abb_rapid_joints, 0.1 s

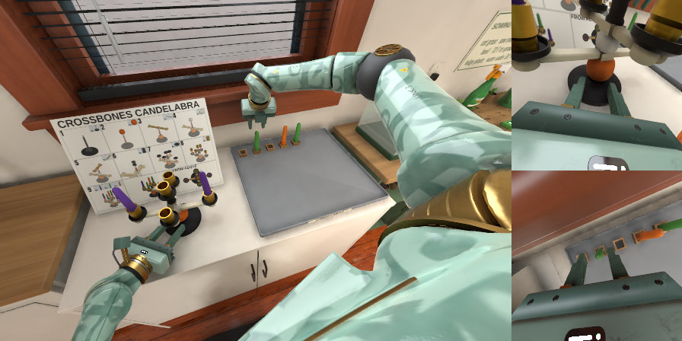R joints 107 49 -114 75 -119 71 -140, 640 -413 139, 33 -17 -93, -48 -88 0, 38. L joints 18 20 -38 98 63 -29 150, 499 0 27, 57 -76 -30, -80 -60 0, 41. Torso joints 277. Base. Head -37 48. Camera 153 -47 551, 54 -40 -74, -60 -80 0
T_ROB_R: MoveAbsJ [107.0,49.1,-114.2,74.8,-119.3,71.2,-140.1], vmax, fine, tool0;
T_ROB_R: g_MoveTo 38.2;
T_ROB_L: MoveAbsJ [18.2,19.6,-37.7,98.4,63.5,-28.9,149.8], vmax, fine, tool0;
T_ROB_L: g_MoveTo 40.9;
Set_torso [277.2];
Set_base [0.0,0.0,0.0];
Set_head [-36.6,47.7];

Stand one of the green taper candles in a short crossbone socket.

T_ROB_R: MoveAbsJ [106.4,48.8,-114.1,74.3,-119.4,70.6,-139.9], vmax, fine, tool0;
T_ROB_L: MoveAbsJ [18.3,19.1,-37.7,97.4,62.9,-29.8,150.2], vmax, fine, tool0;
T_ROB_L: g_MoveTo 40.3;
Set_head [-36.5,47.8];
